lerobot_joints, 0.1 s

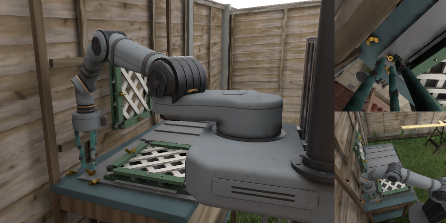R joints -6 36 68 64 -15 58 137, 628 -221 57, 0 1 -100, -5 -100 -1, 33. Torso joints 864. Base. Camera 27 612 476, 32 -92 -22, -94 -33 -1
{"j1.pos": -6.0, "j2.pos": 36.1, "j3.pos": 67.5, "j4.pos": 63.5, "j5.pos": -14.9, "j6.pos": 57.6, "j7.pos": 137.2, "grip.pos": 25, "t1.pos": 863.8, "forward.pos": 0.0, "left.pos": 0.0, "turn_left.pos": 0.0}

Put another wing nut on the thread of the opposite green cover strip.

{"j1.pos": -6.2, "j2.pos": 36.1, "j3.pos": 68.1, "j4.pos": 63.4, "j5.pos": -15.4, "j6.pos": 57.0, "j7.pos": 138.0, "grip.pos": 25, "t1.pos": 863.7, "forward.pos": 0.0, "left.pos": 0.3, "turn_left.pos": 0.0}
